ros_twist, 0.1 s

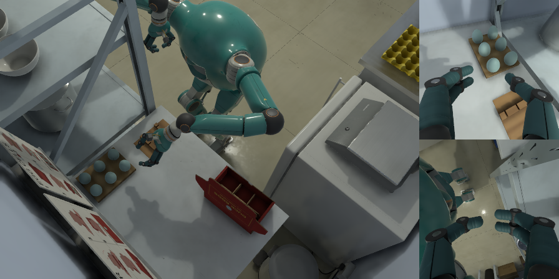R 283 -63 199, 8 0 -100, 97 -25 8, 18, tips 0 -18 130, 12 16 130, -12 17 130. L 622 241 120, 70 -31 -64, -39 -92 3, 56, tips 0 37 146, 12 -36 147, -12 -36 147. Base. Camera 843 804 1376, -33 -31 -89, -74 67 4

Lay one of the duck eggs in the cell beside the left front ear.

right_twist: {linear: {x: 0.000, y: 0.000, z: 0.000}, angular: {x: 0.00, y: 0.00, z: 0.00}}
right_gripper: {position: 0.018}
right_thumb: {thumb_x: 0.000, thumb_y: 0.000, thumb_z: 0.000}
right_index: {index_x: 0.000, index_y: 0.000, index_z: 0.000}
right_middle: {middle_x: 0.000, middle_y: 0.000, middle_z: 0.000}
left_twist: {linear: {x: 0.189, y: -0.160, z: -0.075}, angular: {x: -0.03, y: -0.26, z: -0.11}}
left_gripper: {position: 0.056}
left_thumb: {thumb_x: 0.000, thumb_y: 0.000, thumb_z: 0.000}
left_index: {index_x: 0.000, index_y: 0.000, index_z: 0.000}
left_middle: {middle_x: 0.000, middle_y: 0.000, middle_z: 0.000}
cmd_vel: {linear: {x: 0.000, y: 0.000}, angular: {z: 0.00}}
